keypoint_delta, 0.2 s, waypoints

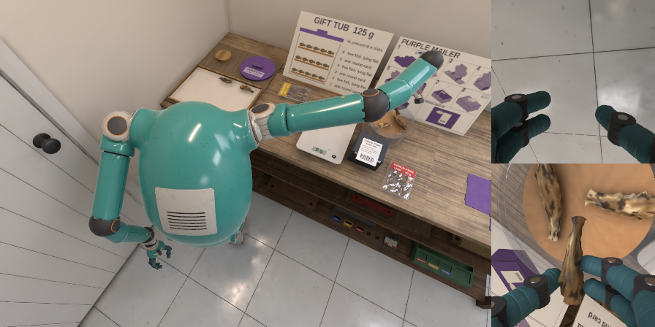R 592 780 741, 4 98 19, -95 9 -29, 16, tips 0 -18 145, 12 14 147, -12 17 146. L -456 1338 222, 10 95 -31, 64 17 75, 39, tips 0 29 146, 12 -28 146, -12 -28 146. Base. Camera 1678, -2 86 51, 100 3 0

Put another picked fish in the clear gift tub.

R499524503485502494514499503t500505498i500493498m500497499 L500500500503501503497499496t500500500i500500500m500500500 B500500500
